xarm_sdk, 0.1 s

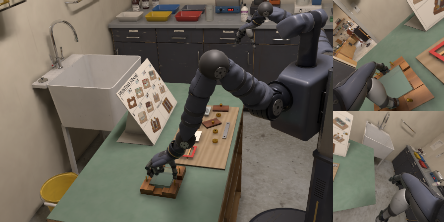R 538 -246 293, 0 0 -100, 100 0 0, 96, tips 15 -12 123, 21 106 124, 4 106 125, -13 107 122, -28 104 102. L 293 567 39, 0 1 -100, -84 -54 -1, 78, tips 15 -1 124, 24 -94 125, 7 -94 125, -10 -42 56, -22 -41 51. Base. Camera -607 1228 966, 68 -54 -50, -65 -75 -8
right.set_servo_cartesian([538.0, -245.9, 293.0, -180.0, 0.0, 90.0])
right.set_gripper_position(850)
right.move_thumb(14.9, -12.0, 123.1)
right.move_index(21.1, 105.6, 124.2)
right.move_middle(3.9, 106.3, 125.3)
right.move_ring(-12.5, 106.7, 121.6)
right.move_little(-28.1, 104.3, 102.2)
left.set_servo_cartesian([293.5, 566.6, 38.7, -179.6, 0.6, -57.6])
left.set_gripper_position(691)
left.move_thumb(15.2, -0.9, 124.3)
left.move_index(23.6, -93.8, 125.2)
left.move_middle(6.6, -94.2, 125.2)
left.move_ring(-10.3, -42.1, 56.0)
left.move_little(-21.8, -41.4, 51.0)
base.move(0.0, 0.0, 0.0)

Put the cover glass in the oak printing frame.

right.set_servo_cartesian([537.5, -246.6, 293.0, -180.0, 0.0, 90.0])
left.set_servo_cartesian([293.6, 566.3, 28.0, -179.5, 0.6, -57.6])
left.set_gripper_position(563)
left.move_thumb(15.7, -17.9, 124.3)
left.move_index(22.9, -83.7, 126.0)
left.move_middle(6.5, -87.2, 125.1)
left.move_ring(-10.5, -42.4, 55.8)
left.move_little(-21.4, -41.4, 50.9)
